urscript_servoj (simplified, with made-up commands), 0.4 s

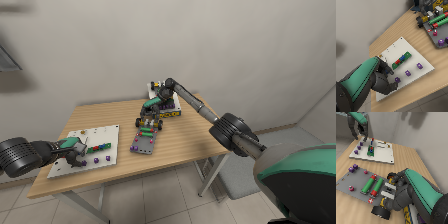R joints 60 25 -36 55 82 -83 -41, 582 -152 901, -29 18 -94, 52 85 0, 37, tips 16 11 124, 15 82 125, 6 43 75, -10 40 66, -21 39 59. L joints 62 60 -71 123 40 -67 57, 467 157 907, 0 0 -100, -99 17 0, 14, tips 15 -27 125, 15 -67 126, 6 -43 74, -10 -40 66, -21 -39 60. Torso joints 279. Base. Head -24 34. Camera 117 -36 1345, 70 -34 -63, -41 -91 4
right: servoj([1.0421, 0.4360, -0.6345, 0.9579, 1.4374, -1.4476, -0.7108])
right: rq_move(158)
right: set_thumb([0.016, 0.011, 0.124])
right: set_index([0.015, 0.082, 0.125])
right: set_middle([0.006, 0.043, 0.075])
right: set_ring([-0.010, 0.040, 0.066])
right: set_little([-0.021, 0.039, 0.059])
left: servoj([1.0737, 1.0517, -1.2460, 2.1519, 0.7015, -1.1719, 0.9947])
left: rq_move(218)
left: set_thumb([0.015, -0.027, 0.125])
left: set_index([0.015, -0.067, 0.126])
left: set_middle([0.006, -0.043, 0.074])
left: set_ring([-0.010, -0.040, 0.066])
left: set_little([-0.021, -0.039, 0.060])
set_torso([0.279])
set_base([0.000, 0.000, 0.0000])
set_head([-0.4188, 0.6018])

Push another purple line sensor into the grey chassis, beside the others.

right: servoj([1.0282, 0.4312, -0.6301, 0.9425, 1.4434, -1.4333, -0.7348])
right: rq_move(198)
right: set_thumb([0.012, 0.016, 0.125])
right: set_index([0.015, 0.083, 0.126])
right: set_ring([-0.010, 0.041, 0.066])
left: servoj([1.0334, 1.0371, -1.2655, 2.1212, 0.6466, -1.1335, 1.0085])
left: set_index([0.015, -0.067, 0.125])
left: set_little([-0.021, -0.039, 0.059])
set_base([0.000, 0.000, -0.0003])
set_head([-0.4166, 0.6013])
